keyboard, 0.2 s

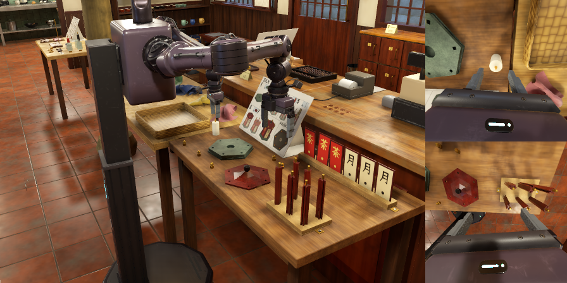R 205 537 1274, 0 100 0, 59 0 -81, 110. L -10 711 1912, 0 100 0, -37 1 93, 56. Base. Camera 826, -1 41 91, 100 4 0

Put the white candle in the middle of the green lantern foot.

L> a1 r1
